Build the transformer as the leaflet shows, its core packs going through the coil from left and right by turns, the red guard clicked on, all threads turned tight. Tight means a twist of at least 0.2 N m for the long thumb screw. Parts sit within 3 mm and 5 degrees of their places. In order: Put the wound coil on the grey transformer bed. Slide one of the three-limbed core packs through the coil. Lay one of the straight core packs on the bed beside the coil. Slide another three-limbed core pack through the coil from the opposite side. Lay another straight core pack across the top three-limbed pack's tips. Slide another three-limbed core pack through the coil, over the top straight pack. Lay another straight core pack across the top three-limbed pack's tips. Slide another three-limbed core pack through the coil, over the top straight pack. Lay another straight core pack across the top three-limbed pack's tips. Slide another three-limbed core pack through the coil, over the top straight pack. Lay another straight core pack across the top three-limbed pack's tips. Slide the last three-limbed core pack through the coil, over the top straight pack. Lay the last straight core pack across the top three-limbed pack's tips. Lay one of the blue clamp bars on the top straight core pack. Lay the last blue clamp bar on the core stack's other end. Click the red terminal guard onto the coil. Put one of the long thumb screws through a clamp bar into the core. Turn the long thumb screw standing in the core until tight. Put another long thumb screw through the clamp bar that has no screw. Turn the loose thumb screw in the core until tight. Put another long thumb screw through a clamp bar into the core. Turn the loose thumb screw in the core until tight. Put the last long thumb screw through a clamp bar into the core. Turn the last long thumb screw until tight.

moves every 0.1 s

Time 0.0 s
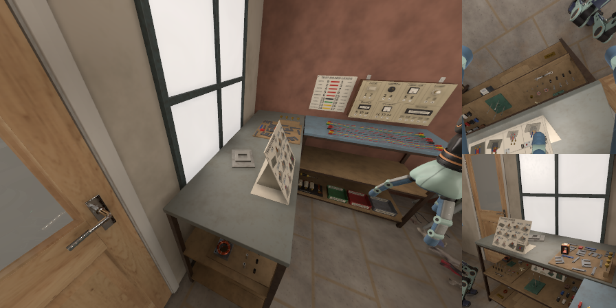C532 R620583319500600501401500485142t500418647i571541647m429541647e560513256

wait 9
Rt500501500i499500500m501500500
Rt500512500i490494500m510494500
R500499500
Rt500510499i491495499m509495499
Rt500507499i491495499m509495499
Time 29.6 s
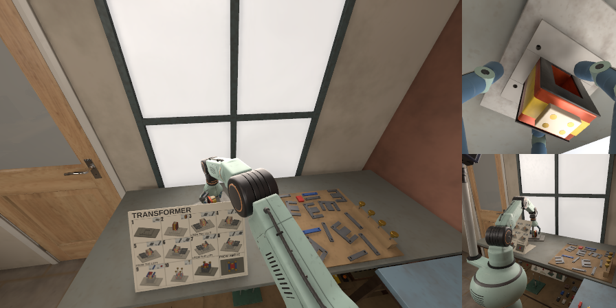C532 R476665392500600500446500584084t500450646i543525647m457525647e514570320

R500496500
R500494500
R500492500
R500489500
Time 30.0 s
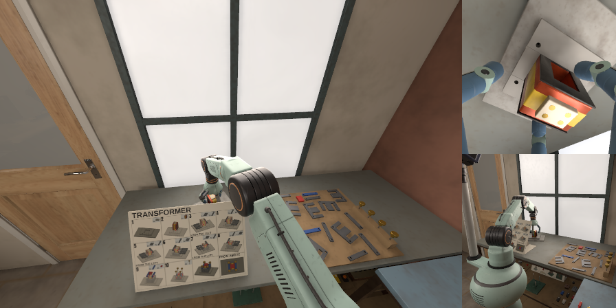C532 R476662392500600500446500584084t500450647i543525646m457525647e515568320

R501487499
R500486500
R500487500
R500492500
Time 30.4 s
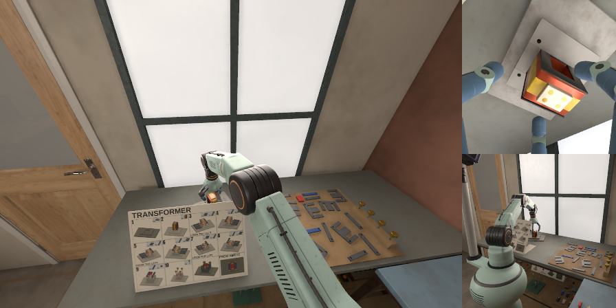C532 R476656392500600501446500584084t500450647i543525646m457525647e515565319

hold
hold
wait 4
R499501500
hold
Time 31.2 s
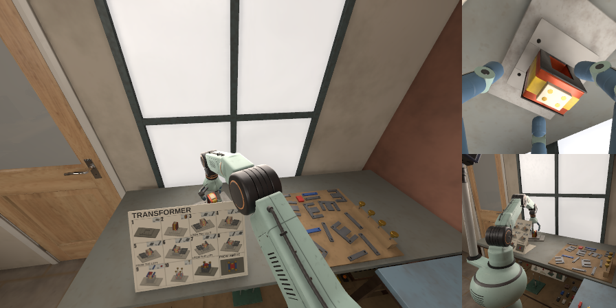C532 R476656392500600500446500584084t500450647i543525646m457525647e515565319

hold
hold
R501490500t500488500i510506500m490506500
R503480500m489506500
R511473500
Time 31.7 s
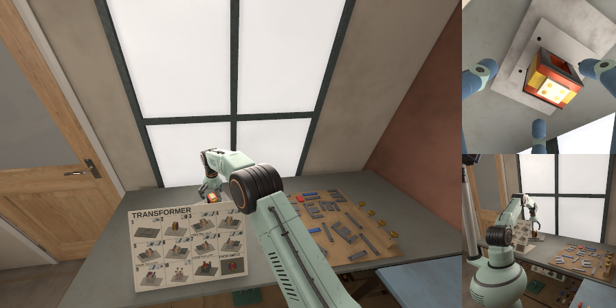C532 R477652392500600501446500584100t500441647i550529647m450529647e516563318

R521474500500501500500
R535483501500501501500
R548495501499501502500
R554503500499502503500
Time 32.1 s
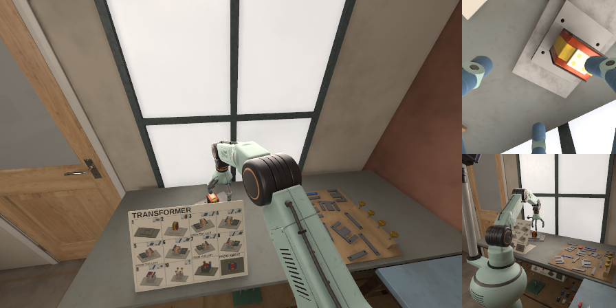C532 R491645392498600500447499585107t500438647i553530646m446531647e525554316

R556508500500502503500
R556510500500502503500
R555510501500502504500
R555509501500502504500
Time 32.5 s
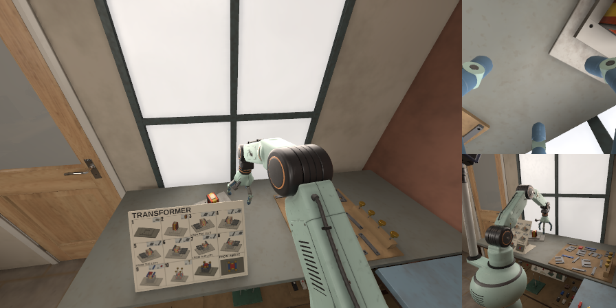C532 R516648393493600501450496587107t500438647i553530646m446531647e538548316

R555510500500502504500
R555510501500502504500
R555510501500502503500
R555511500500502503500
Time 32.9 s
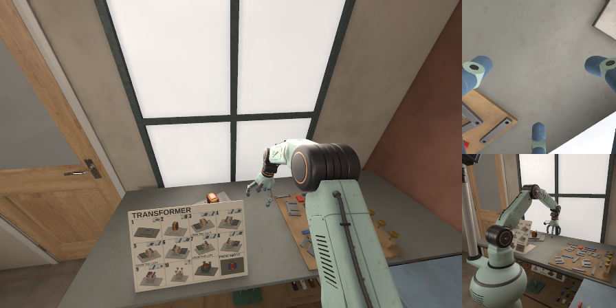C532 R540653394487599501453493588107t500438647i553530646m446531647e551548318

R555510500500502503500
R552510501500502503500
R550509501500502503500
R543508501
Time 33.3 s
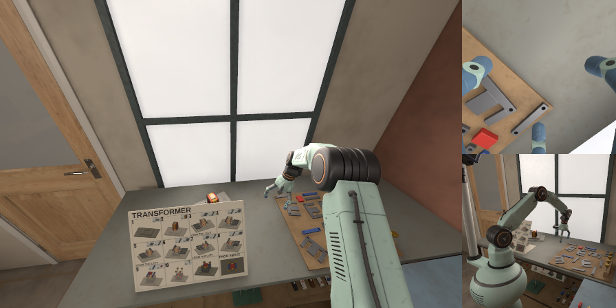C532 R561657395482598501456491589107t500438647i553530646m446531647e564552320

R535506500500501501500
R526505500500501501500
R518504501
R510502500
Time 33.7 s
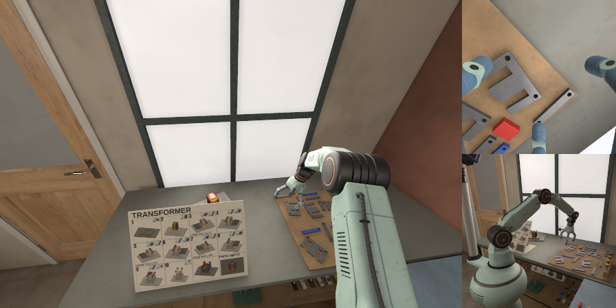C532 R575659395480598501457490590107t500438647i553530646m446531647e571555321

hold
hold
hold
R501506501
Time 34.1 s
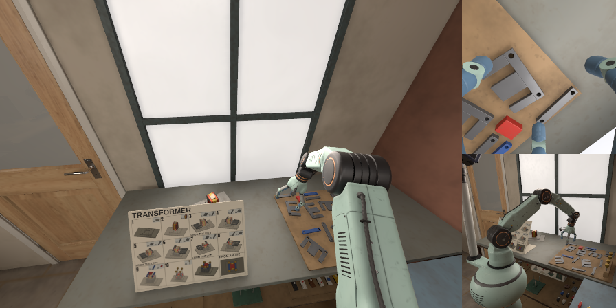C532 R577660395480598501457490590107t500438647i553530646m446531647e572555320

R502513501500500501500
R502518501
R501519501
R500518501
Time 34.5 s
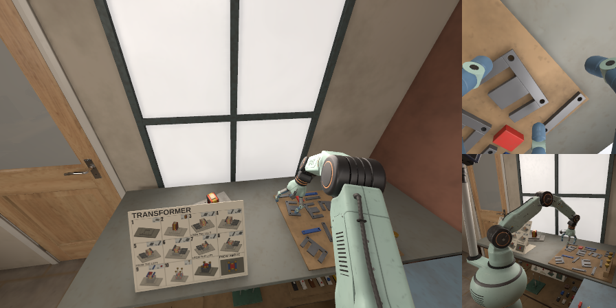C532 R578667395479598501457490590107t500438647i553530646m446531647e573560323

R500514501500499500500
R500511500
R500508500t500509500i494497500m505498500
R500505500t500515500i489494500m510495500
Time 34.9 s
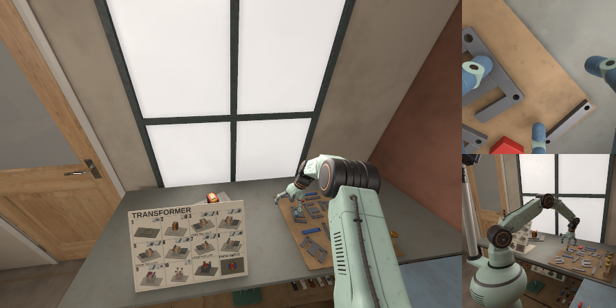C532 R578672395479598501457490590107t500438646i553530646m446531647e573563324

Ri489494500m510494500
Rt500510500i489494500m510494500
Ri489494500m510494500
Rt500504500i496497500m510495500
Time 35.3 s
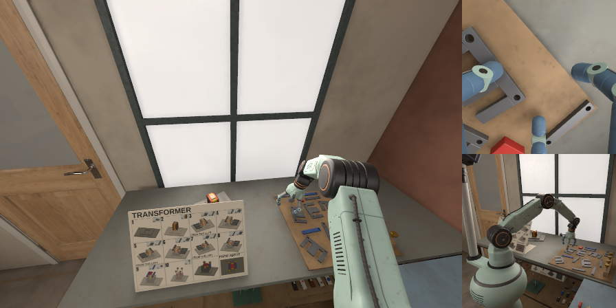C532 R578672396480598500457491590079t500449646i539522646m459523647e573563325

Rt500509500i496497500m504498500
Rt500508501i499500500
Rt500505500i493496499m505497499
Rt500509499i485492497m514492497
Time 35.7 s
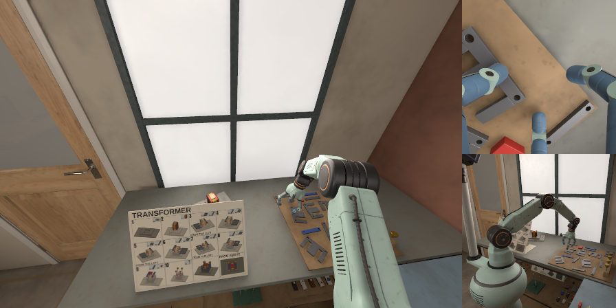C532 R578672396480598500457491590068t500455647i535520646m464521647e573563325

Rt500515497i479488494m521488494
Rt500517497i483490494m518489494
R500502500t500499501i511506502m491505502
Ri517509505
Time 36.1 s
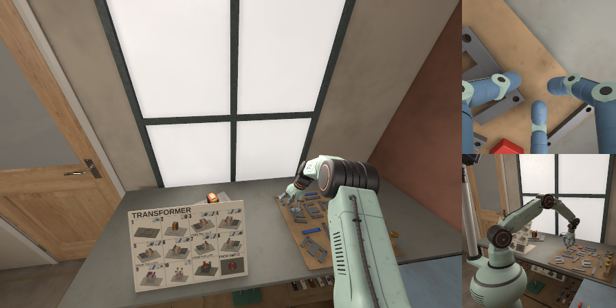C532 R578673395479598501457490590032t500469644i518510642m482510642e573563324

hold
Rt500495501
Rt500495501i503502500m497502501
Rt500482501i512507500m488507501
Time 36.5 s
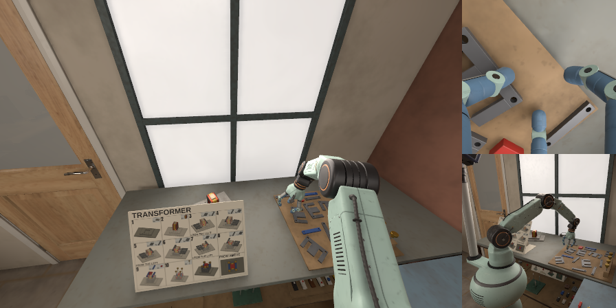C532 R578673396479598501457490590061t500462646i534519647m467519646e573563324

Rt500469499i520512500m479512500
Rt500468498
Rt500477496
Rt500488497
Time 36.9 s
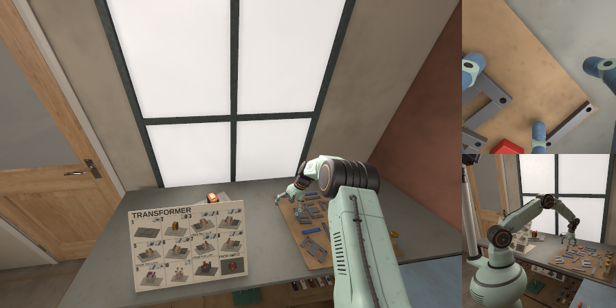C532 R578673395479598501457490590112t500429645i552530647m448530647e573563324

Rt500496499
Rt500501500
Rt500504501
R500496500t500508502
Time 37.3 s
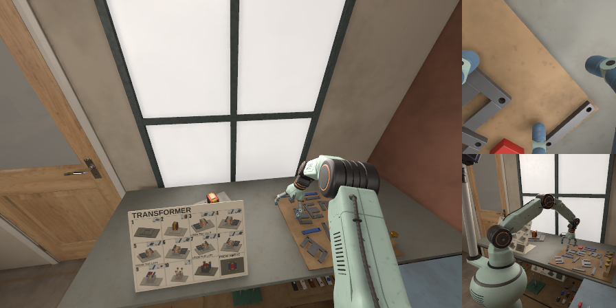C532 R578673395479598501457490590115t500426644i554531647m446531646e573563324

R500491500t500510502
R500488500t500509502
R500488500
R500488500
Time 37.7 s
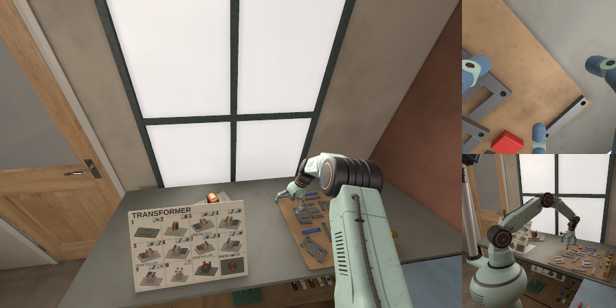C532 R578669395479598501457490590109t500436646i554531647m446531646e573560323

R500489500
R501488500
R501488500
R500488500500501500500
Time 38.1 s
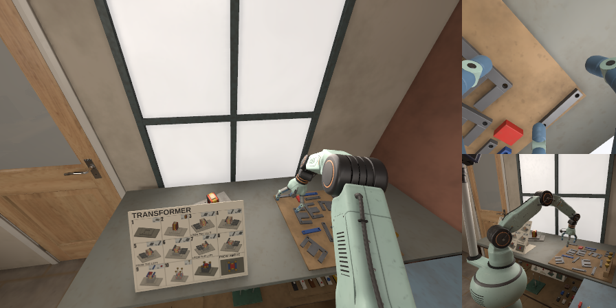C532 R578663395479598501457490590108t500438647i554531647m446531646e573558322

R500489499
R500492500500500500500
hold
R500500500
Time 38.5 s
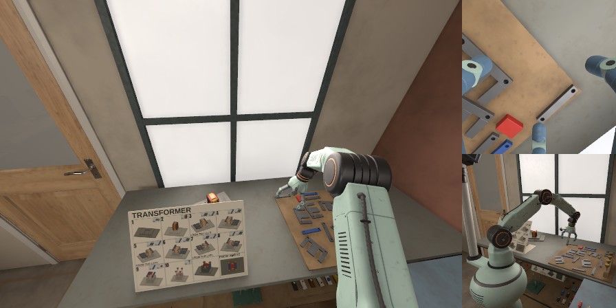C532 R578659395479598501457490590108t500438647i554531647m446531646e572556321

hold
hold
R503502496500499500500
R507504490500497500500
R510507484500495500500
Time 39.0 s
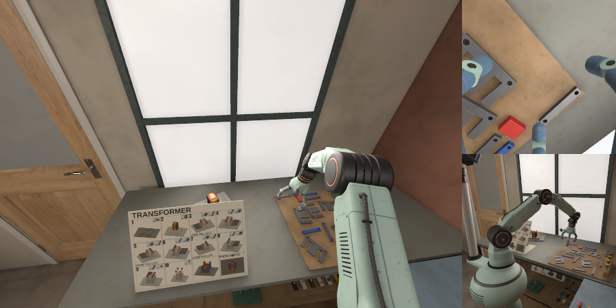C532 R580660393479598501455490589108t500438647i554531647m446531646e573555320

R513509480500494500500
R514512479500493500500
R513514481500493500500
R509516487500495500500
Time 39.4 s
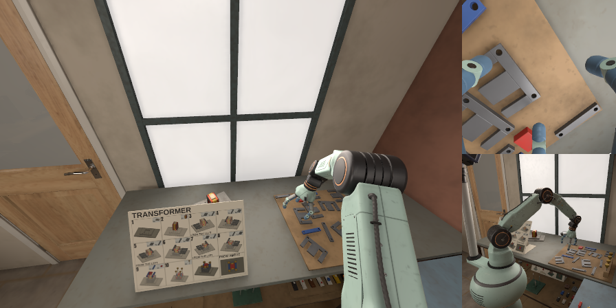C532 R585666385479598499447489584108t500438647i554531647m446531646e576553318

R505517492500497500500
R502515496
R501511498i498499500m503498500
R500507500t500510500i490494500m511494500
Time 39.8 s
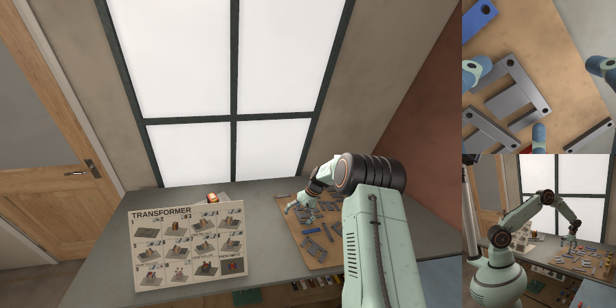C532 R587672382479598499444489582108t500438647i553531647m447531646e578556319

Ri490494500m511494500
Rt500498500i490494500m511493501
Ri490494500m511493501
Ri490494500m500499500
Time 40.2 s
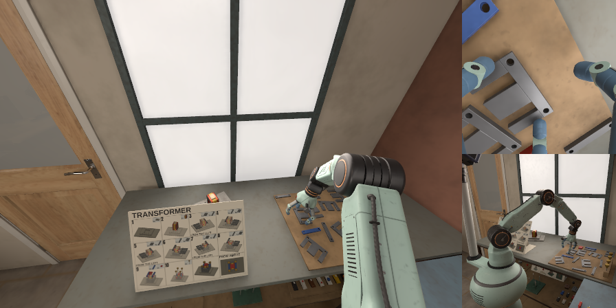C532 R587672383480598499444489582092t500439647i541524647m454527647e578556319

R500503499t500506500i496498500m505496500
Rt500514500i491495498m513491499
R500502499t500520499i485492496m520486497
R499502500
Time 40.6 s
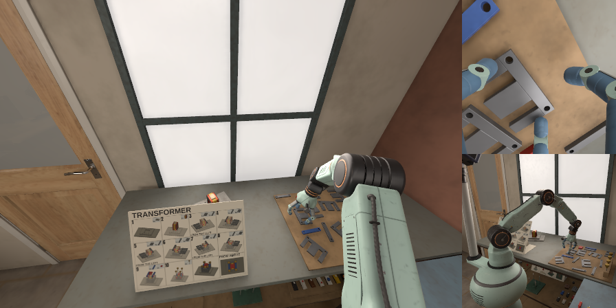C532 R587672383480598499444489582079t500443647i530517645m458529647e578556319

Ri492496498
hold
hold
R499496500i501500500
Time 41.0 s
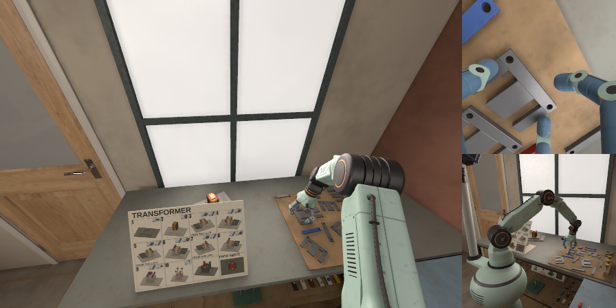C532 R587672383480598499444490582072t500444646i523513643m461530647e578556319

R498489500
R495480502
R489474503500499500500
R480471505500498500500
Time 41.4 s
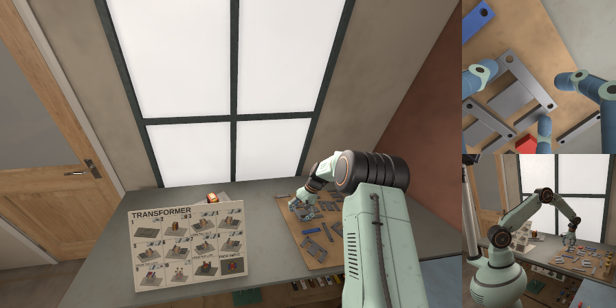C532 R584665383479598499444489582072t500444646i523513643m462531647e576552317

R471472508500498500500
R463474510500497500500
R457475512500496500500
R454477513499496500500
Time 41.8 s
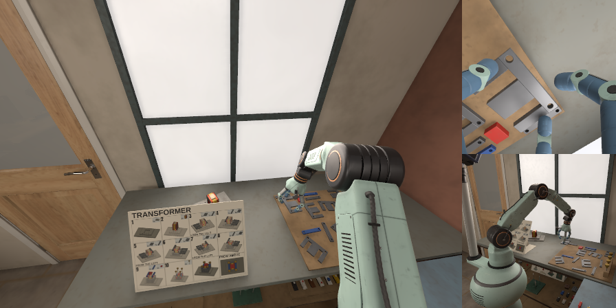C532 R569653387479598498440489580072t500444646i524514643m462531647e567547315

R453478513499496500500
R453479512500496500500
R453480511500495500500
R451484508500495500500
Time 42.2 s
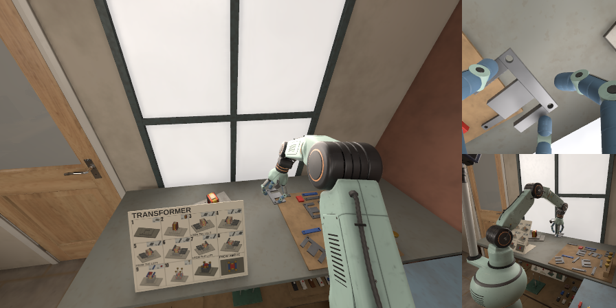C532 R550645391480598496436490576072t500444646i524514643m462531647e557546316

R449488505500495500500
R448491501500495500500
R447494498500495501500
R448498496500495501500
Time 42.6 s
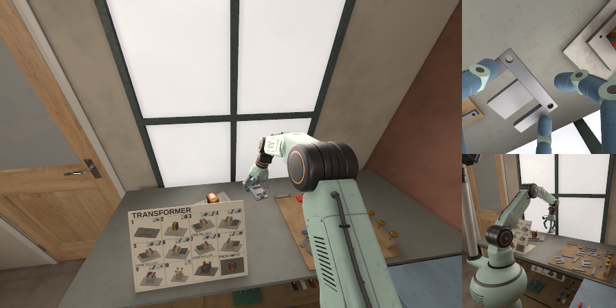C532 R524640392480598494429490570072t500444646i524514643m462531647e546546316

R448500494500495500500
R447500494500495500500
R448500494500495501500
R448501493500495501500
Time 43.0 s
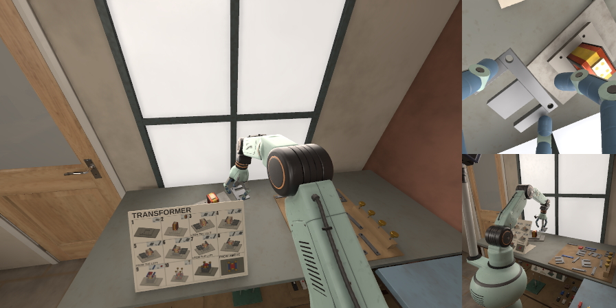C532 R501640389481598492424490565072t500444646i524514643m462531647e535548316

R448501493500496500500
R447500494500496500500
R448500494500496500500
R447501494500496501500
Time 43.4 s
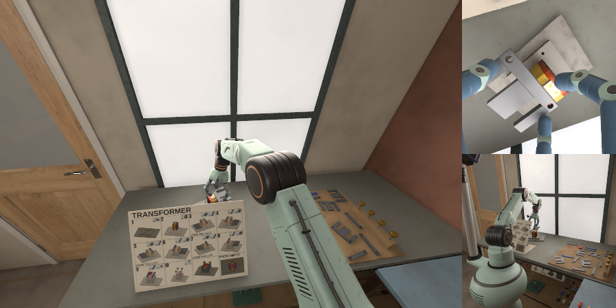C532 R477641386482598490420491560072t500444646i524514643m462531647e523554316

R448503493500496501500
R451509495500496500500
R455518496500497500500
R469531499500498501500
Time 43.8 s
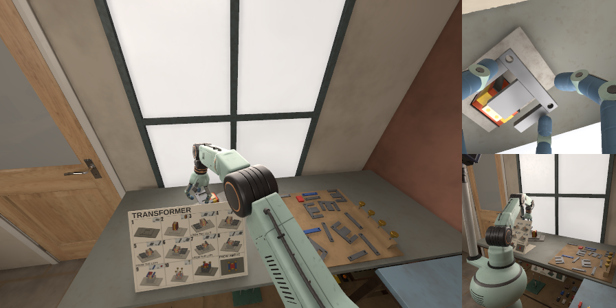C532 R456646383482598489417491555072t500444646i524514643m462531647e511566317

R485539502500498501500
R497538503
R503531503
R505524503
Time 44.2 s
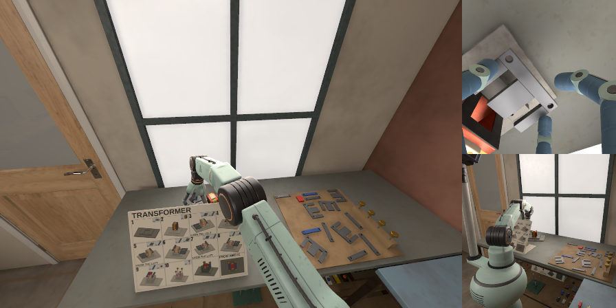C532 R452660383482598488416491553072t500444646i524514643m462531647e508577320

R504517502
R503509502
hold
R500499500
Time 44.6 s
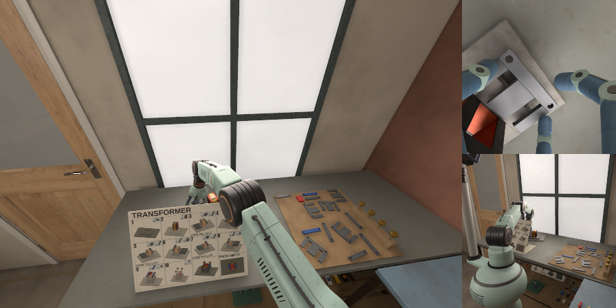C532 R453667384481598488416490554072t500444646i524514643m462531647e508580321

hold
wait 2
R501499500
R503500501500501500500
R504500502500502501500
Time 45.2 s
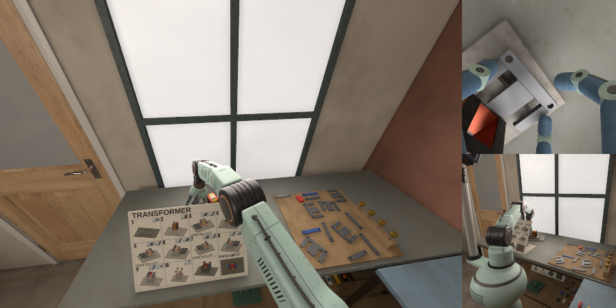C532 R453667384481598488416490554072t500444646i524514643m462531647e509579321

R504500502500503501500
R504500502
R504499502
R504499503
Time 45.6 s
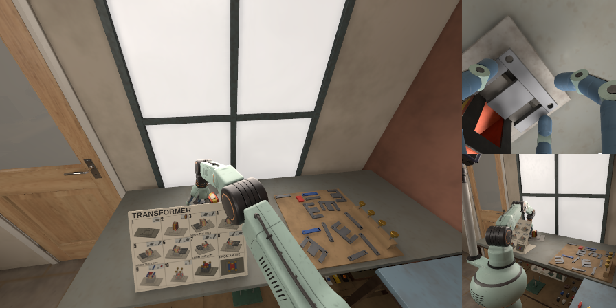C532 R455667386480597489418490556072t500444646i524514643m462531647e510579321

R505499503
R505499502
R505499502
R505499503
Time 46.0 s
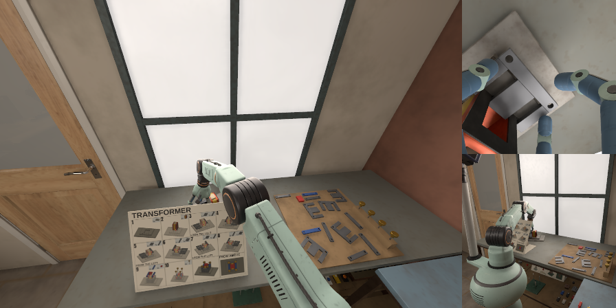C532 R457667387480597489418490556072t500444646i524514643m462531647e511579322

R505499503
R504499502
R504500502
R505500503
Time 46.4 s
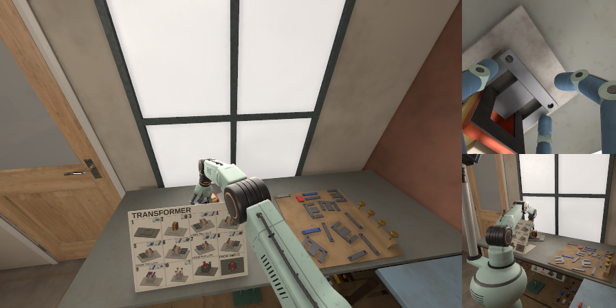C532 R459667388480597489418490556072t500444646i524514643m462531647e512579323

R505499503
R504499502
R504499502
R505499503
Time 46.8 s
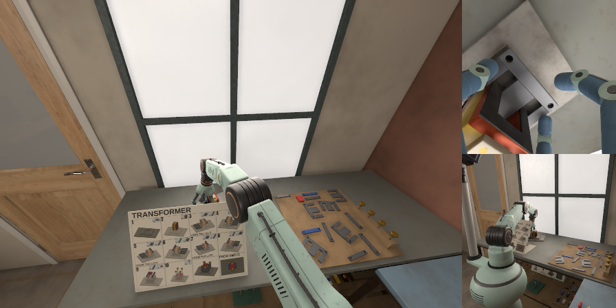C532 R461667389480597489418490556072t500444646i524514643m462531647e513579323

R505499503
R505499503
R505499503
R504499502
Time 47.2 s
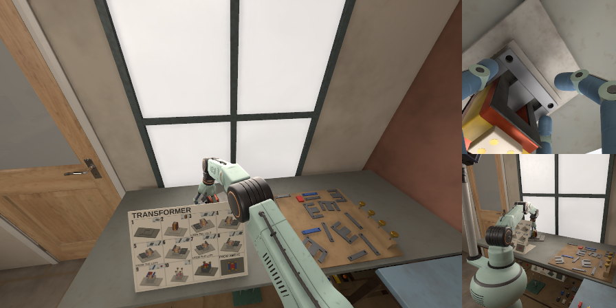C532 R463667391480597489418490556072t500444646i524514643m462531647e514580324

R504499502
R504499502
R505500502
R504499502
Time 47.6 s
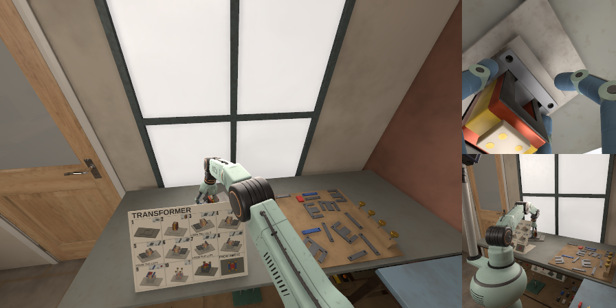C532 R465667392480597489418490556072t500444646i524514643m462531647e515580324

R502499501
hold
hold
R500500500
R500500501499501500500
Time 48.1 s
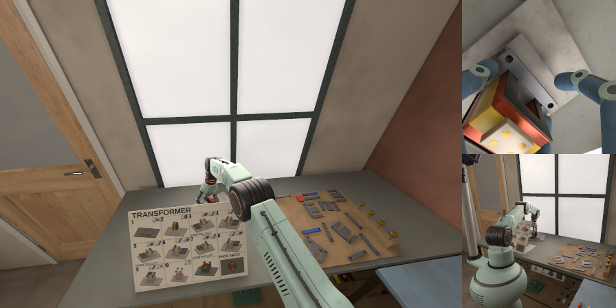C532 R465667392480597489418490556072t500444646i524514643m462531647e515580325

R501500501
R501501501m514485496
R500501501t500509500i507504502m508489498
Rt500500501i520512504m495496500
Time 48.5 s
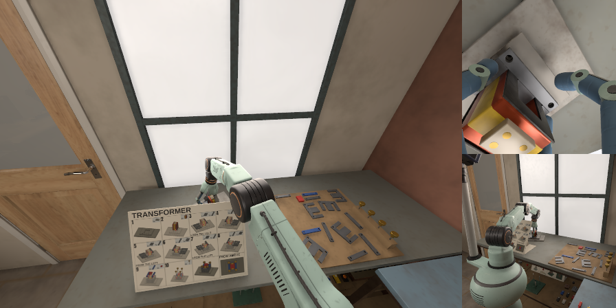C532 R466668392480597488419490557073t500444646i525514644m463531646e515582325

Rt500495500i528516503m486501500
Rt500494500i523514501m484502500
Rt500494500m484504500
Rm493500500
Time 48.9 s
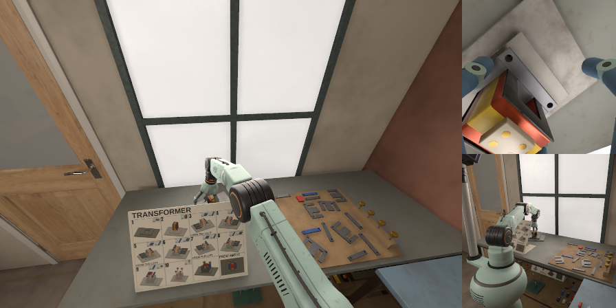C532 R466668392480597488418490557103t500439647i550529647m450532647e515582325

Rt500498500i502501500m498499500
R500500500t500499499
R500498500t500500499m501499500
R500496500t500501500
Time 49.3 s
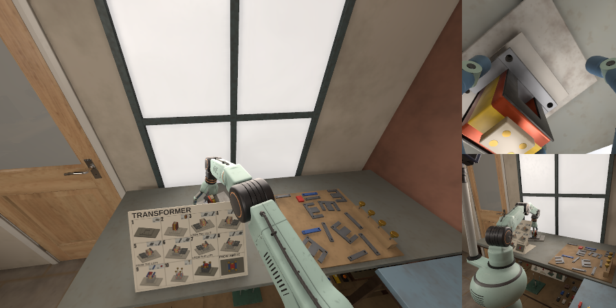C532 R466667392480597488418490557109t500437646i553531647m446531647e515582325

R500493500
R500490500
R500487500
R500487500
